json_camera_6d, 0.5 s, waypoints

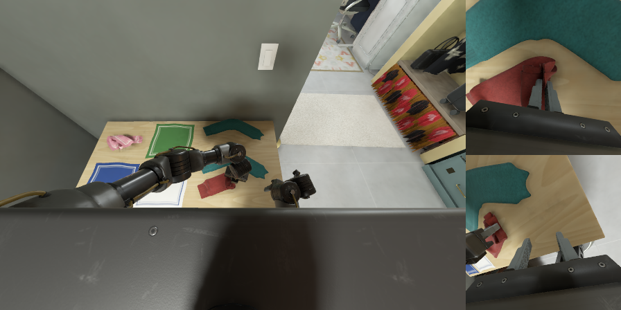R 187 180 754, -32 32 89, 87 46 15, 50. L 6 127 850, -13 35 93, 96 29 2, 8. Base. Head 0 62. Camera 1612, 0 -47 -88
{"right": {"position": [0.187, 0.180, 0.754], "rotation": [0.364, -0.824, 0.433, 0.874, 0.463, 0.148], "gripper": 0.050}, "left": {"position": [0.006, 0.127, 0.850], "rotation": [0.260, -0.890, 0.374, 0.957, 0.289, 0.022], "gripper": 0.008}, "base": [0.000, 0.000, 0.000], "head": [0.001, 1.081]}

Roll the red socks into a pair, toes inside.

{"right": {"position": [0.187, 0.180, 0.754], "rotation": [0.364, -0.824, 0.434, 0.874, 0.463, 0.147], "gripper": 0.050}, "left": {"position": [0.000, 0.127, 0.851], "rotation": [0.262, -0.890, 0.373, 0.959, 0.285, 0.006], "gripper": 0.007}, "base": [0.000, 0.000, 0.001], "head": [0.000, 1.081]}
